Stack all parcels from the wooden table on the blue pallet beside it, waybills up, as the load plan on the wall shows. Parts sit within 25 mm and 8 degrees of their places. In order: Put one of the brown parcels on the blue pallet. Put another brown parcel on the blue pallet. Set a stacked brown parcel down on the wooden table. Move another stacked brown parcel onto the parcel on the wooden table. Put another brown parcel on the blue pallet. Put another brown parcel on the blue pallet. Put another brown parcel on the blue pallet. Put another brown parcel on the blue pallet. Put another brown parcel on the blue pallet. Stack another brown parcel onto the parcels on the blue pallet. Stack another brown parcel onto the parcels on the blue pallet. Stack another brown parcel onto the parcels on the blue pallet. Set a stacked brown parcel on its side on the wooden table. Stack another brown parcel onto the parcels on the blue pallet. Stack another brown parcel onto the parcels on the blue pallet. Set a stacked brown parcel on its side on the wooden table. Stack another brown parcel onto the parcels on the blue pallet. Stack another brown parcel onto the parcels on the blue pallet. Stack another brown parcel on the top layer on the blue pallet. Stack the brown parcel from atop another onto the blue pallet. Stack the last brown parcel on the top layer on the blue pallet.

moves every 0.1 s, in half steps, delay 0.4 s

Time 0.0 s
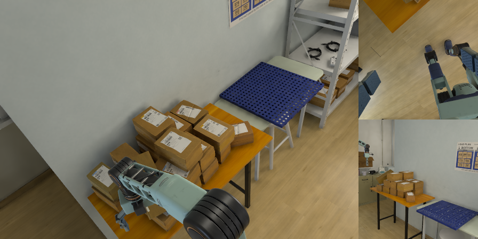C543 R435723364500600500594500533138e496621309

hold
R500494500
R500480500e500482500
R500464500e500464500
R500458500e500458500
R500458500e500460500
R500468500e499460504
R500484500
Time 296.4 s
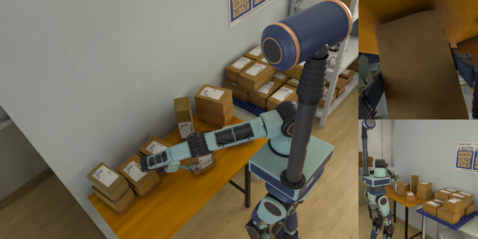C543 R469801485576550541452500588105e485715435

R498498499501500498500
hold
hold
hold
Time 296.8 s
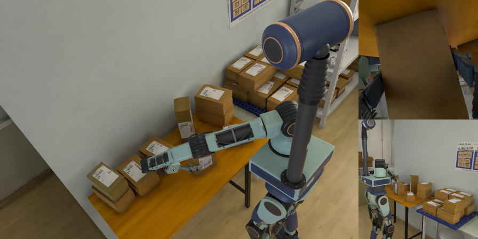C543 R469803485577549541452501588105e485719437

hold
hold
hold
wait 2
R500500500500500500514
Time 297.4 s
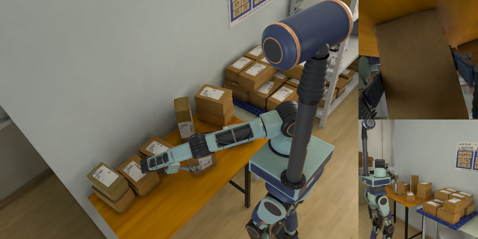C543 R469803485577549541452501588105e485719437

hold
hold
hold
R502492501501500503500
R503478499
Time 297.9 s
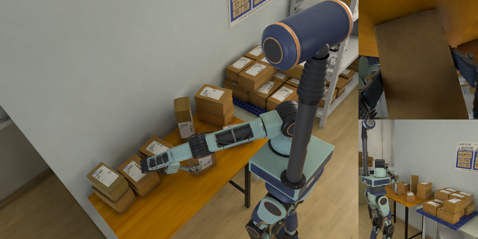C543 R469803485577549541452501588118e485719437

R501460498
R500446500
R500436500
R501434498
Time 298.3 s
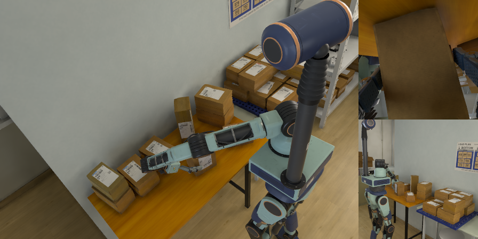C543 R469801485576550541453501588119e485717436

R500424500
R500414500
R490412497501506505500e508436486
R476424493504514514500
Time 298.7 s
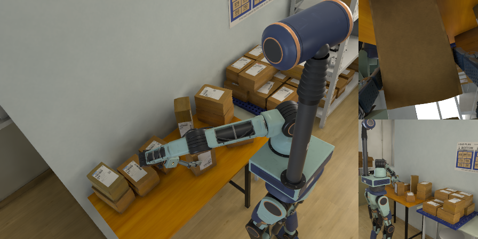C543 R469789485576550541452500588119e484706432

R466448492504520521519
R461474492504524525500
R462494490504526525500
R460500489505526528500
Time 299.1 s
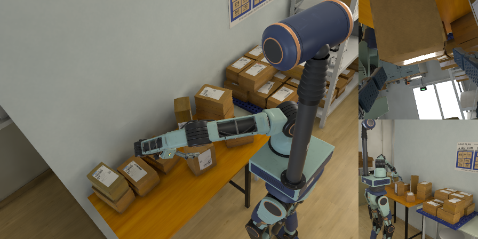C543 R468771484575553539455498589119e485691428

R460500489505524528500
R462498490505524528500
R462498490505524528500
R462498490503524527500
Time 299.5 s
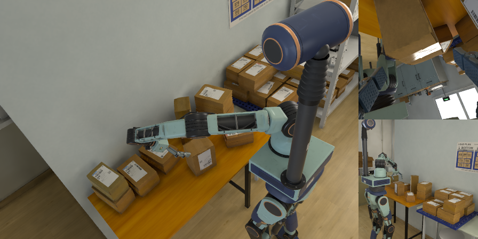C543 R458766482569567527476487596119e485684434

R465500489503524527500
R464500491505524528500
R464498491505524528500
R462498490504524530500
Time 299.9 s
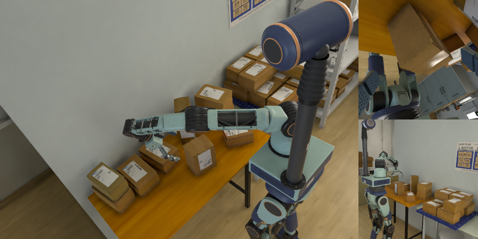C543 R451766480559578519495480598138e486680436

R462498490504522530500e509470484
R462496490505524528500
R461498492505524528500
R461498492505524528500
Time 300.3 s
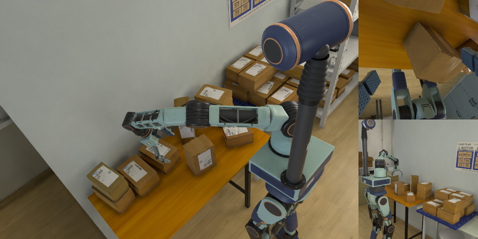C543 R443766478544589512518478596138e487675436

R463498493505524528500
R462496490505522528500
R460496489505524528500
R459496491505524528500
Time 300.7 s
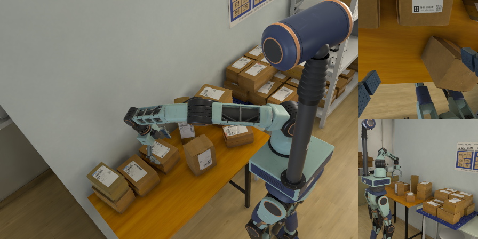C543 R434765476526596509539481590138e490669433

R459498491505522528500
R461496492503522527500
R466496492503520523500
R475498495503514515500
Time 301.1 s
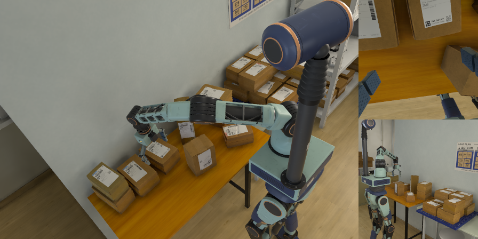C543 R426765474507599509559488580138e492663430

R486500497501506510500
R494500499501502505500
hold
hold
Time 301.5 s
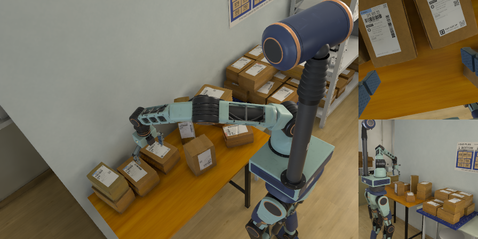C543 R418764472491599512572498570138e495660425

hold
hold
hold
B500504500
B500512500
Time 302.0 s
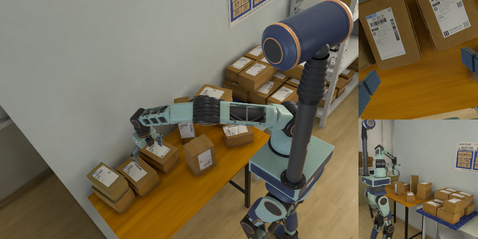C543 R417764472488598513573500568138e495660424

B500520501
B500525501
B500529501
B500530501
B500530501
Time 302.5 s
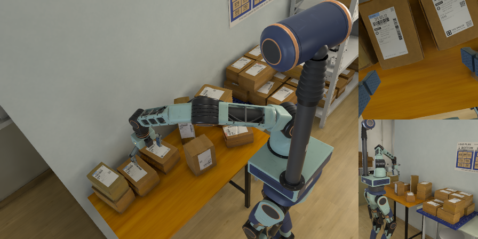C543 R414764469488598513573500568138e494660423

B500527500
B500520500
B500513500
hold
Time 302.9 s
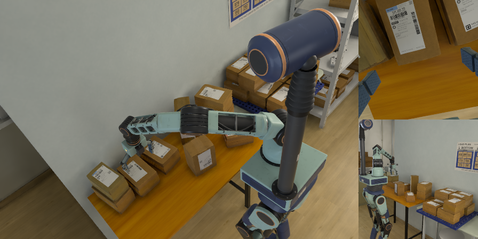C543 R405764460488598513573500569138e485660414

hold
hold
hold
hold
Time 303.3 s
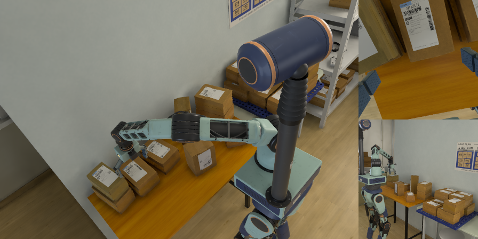C543 R399764454488598513573500569138e478660407

hold
hold
R490508517501500498500
R481518537504500498500
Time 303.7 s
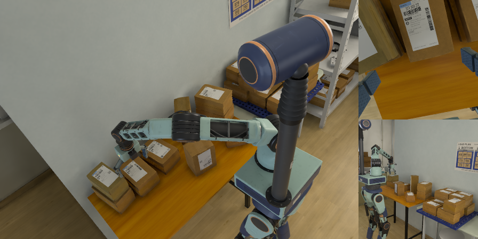C543 R399764455488598513573500569138e478660407

R469530563506498494500
R459538576507498492500
R457552579506498494500
R462566570505498496500
R477578544504498498500
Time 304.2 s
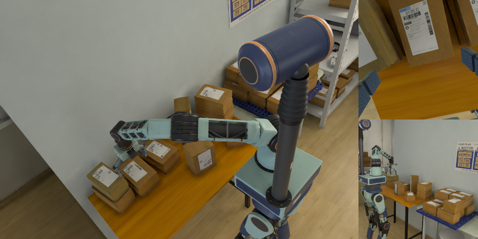C543 R397766458489598514573498569138e476663410

R491584516
R497576501
R498558499
R500542500
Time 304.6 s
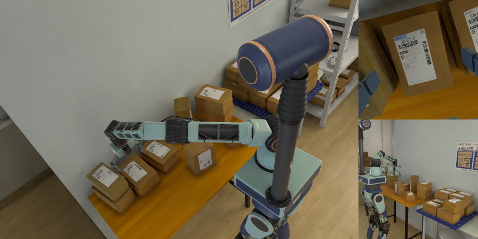C543 R388777475495598518571491569138e467682426

R503534502e499520497
R504520505498500503500e501504494
R504508505497500505500
R504504505497500505500
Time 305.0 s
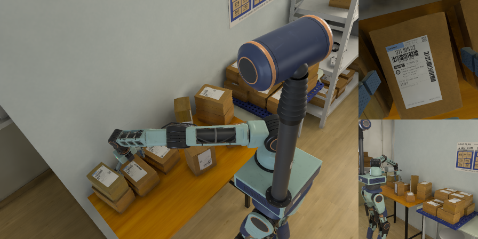C543 R387793477495598519571490570138e466694430

R503506502494500506500
R503508502493500505500
R503510502494500506500
R501516503
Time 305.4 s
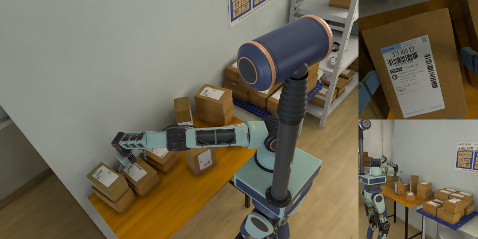C543 R388798477493598518571493570138e466695429

R502522501
R502518501499500497500
R502508501
R502502501500500500500
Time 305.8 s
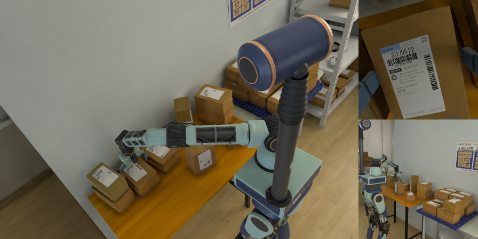C543 R388799477488598513572500570138e466692430

hold
R502500501500500500492
hold
hold
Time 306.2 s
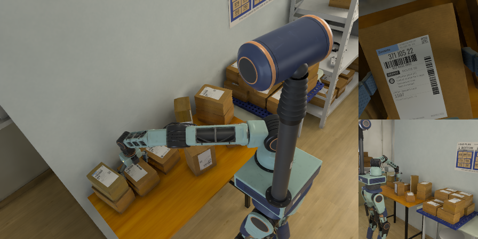C543 R388802477488599512572500570138e466695431

hold
hold
R502502501501500498494
hold
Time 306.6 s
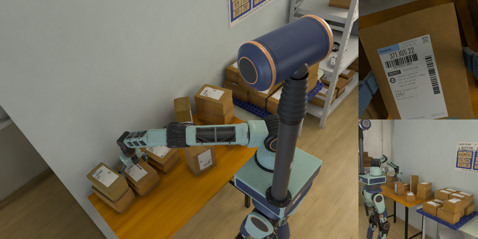C543 R388802477487598512572501570135e466694431

hold
R501484503
R499464502
R497430498
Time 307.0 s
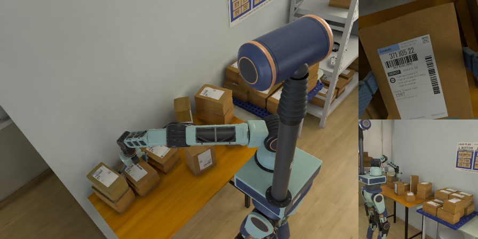C543 R388802477487598512572501570134e466694431

R499402497
R501388498
R501386498e512440486
R500386500
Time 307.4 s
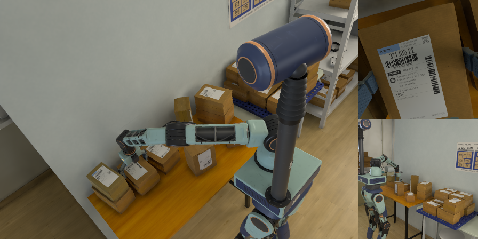C543 R388798478488599512572500570134e466692431

R500386500
R500388500
R500388500
R509390505
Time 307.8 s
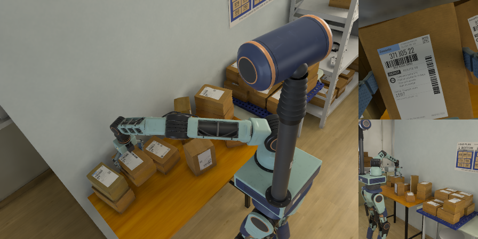C543 R388775478488599512572500570134e468678428

R519390511
R535396520e527446497
R550408529
R569428537
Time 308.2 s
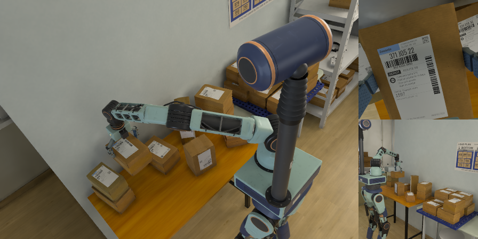C543 R388751478488598513572500570134e472667428

R582448545
R590468552
R592484553
R596492553e538458506
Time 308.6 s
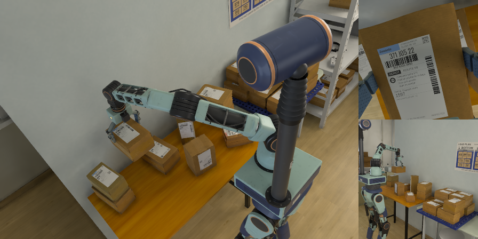C543 R397730483487598513571500570134e478654427

R596496553
R595496552
R594496554
R594496554
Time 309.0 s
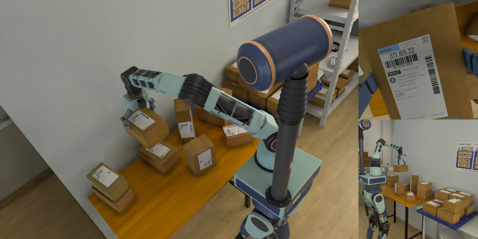C543 R417725494487598513571500570134e489640427

R596498553e531476522
R596498553e529480521
R593498551e529480526
R595496555e530482529
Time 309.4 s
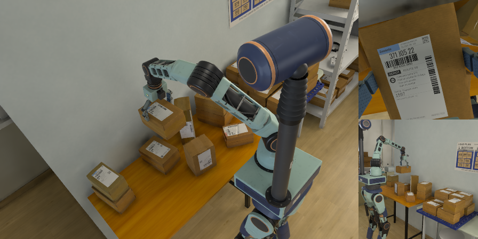C543 R438725506487598513571500570134e498632430

R594496554e527486529
R595498552500502500500
R593498551
R595496552
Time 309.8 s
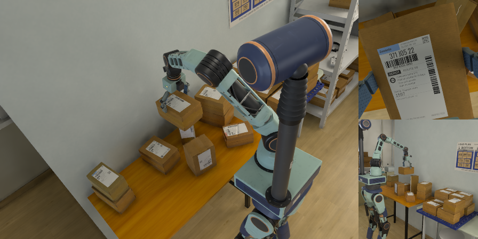C543 R461726520487598513571500570134e507625437

R595496555
R592496553e511502537
R594498554e509506540
R593498551
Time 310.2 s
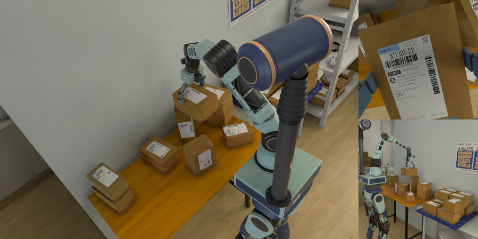C543 R479726530487598513572501570134e512623443

R596498553500502496500
R595496552
R595498555501502498500
R594496554
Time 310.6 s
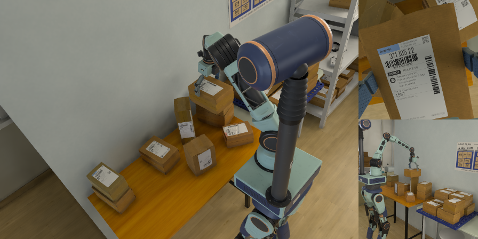C543 R500726542487598512572501570134e516623451

R595496552e516520556
R593496551e517524558
R594498554e525526561
R595498552e531528559
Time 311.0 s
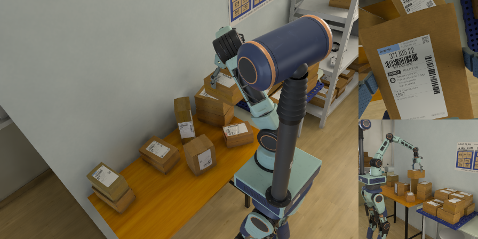C543 R521727554488598512572500569134e521625462

R593498551
R595496552
R594496554
R592498553
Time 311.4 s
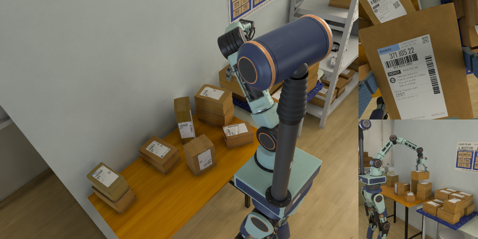C543 R542727566487598512572501569134e526630476

R595498552
R593500551e558552556
R591506550
R590518552
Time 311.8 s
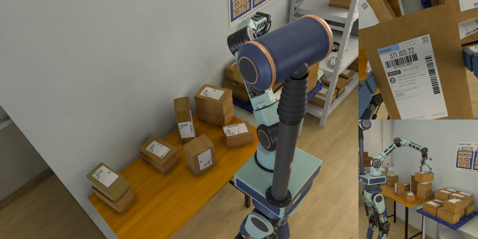C543 R563727578487598512572501569134e535637489

R587532550
R571552541
R552566530
R525558517
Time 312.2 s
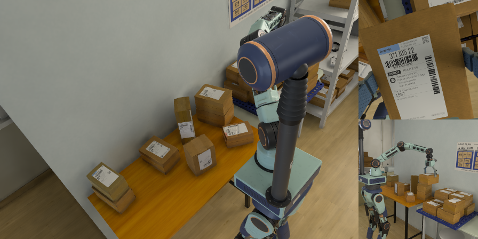C543 R583729589488599512572501569134e549649502

R508542507
R500518500
hold
hold
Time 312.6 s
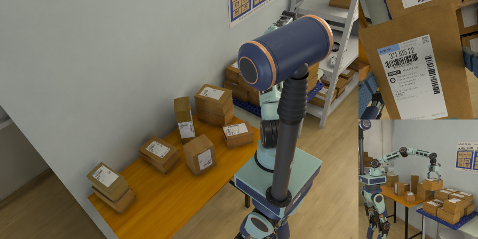C543 R597742597487598512572501569134e565665510

R500494500
hold
hold
B500499500
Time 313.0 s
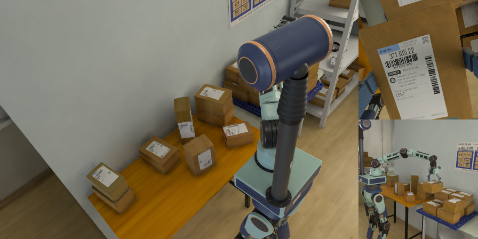C543 R598747598487598513573500569134e566667511

B500496500
B500490500
R501496498498500499500 B500482500
B500476500
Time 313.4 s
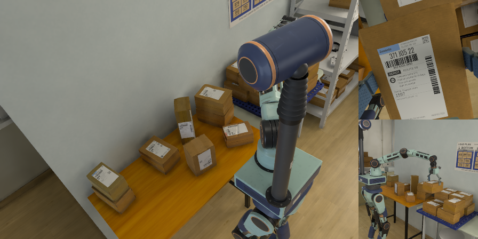C543 R598747598488598513573500569134e566668511

B500471500
B500469500
B499468499
B499469499
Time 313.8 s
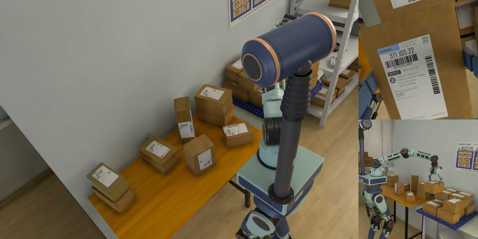C543 R603747603488598513573500569134e571668516

B500471500
B500476500
B500482500
B500489500
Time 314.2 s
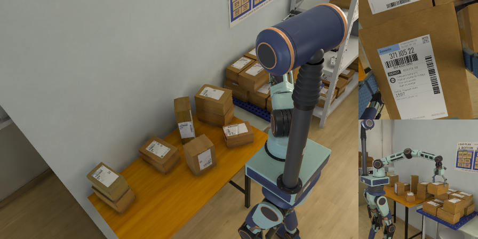C543 R612747611488598512573500569134e579668524

hold
hold
hold
hold
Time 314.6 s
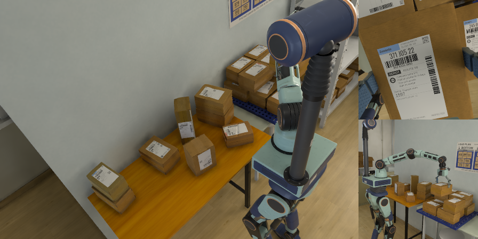C543 R619747618488598512573501569134e587668531

hold
R500512500
R498532499
R497550501
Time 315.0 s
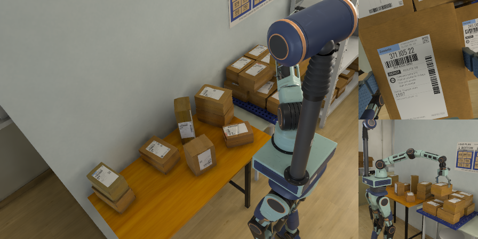C543 R619747618488598512573500569134e587668532

R496558502
R498562503
R498564503
R497566505
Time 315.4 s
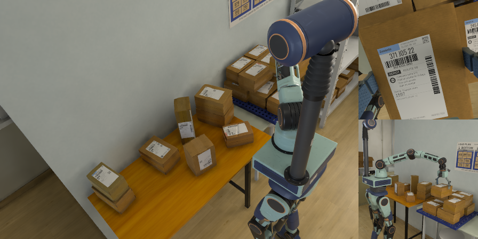C543 R619752618488598513573500569134e587669532

R497562505
R498548503
R497534501
R498522499
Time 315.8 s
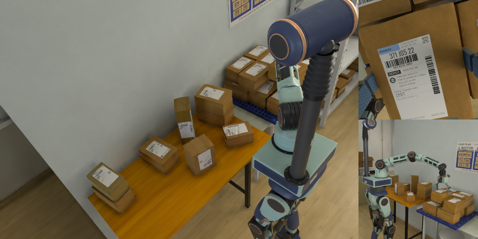C543 R619767619488598512573500569134e588676534

R498516499
R501508498
hold
hold
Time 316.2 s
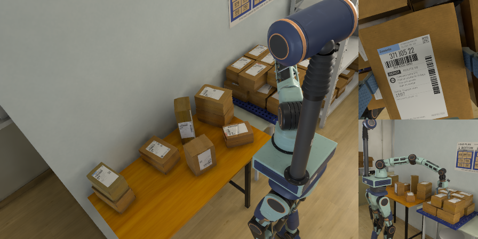C543 R618778620488598512573500569134e589683536

R500496500
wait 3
R500496500500500500500
hold
hold
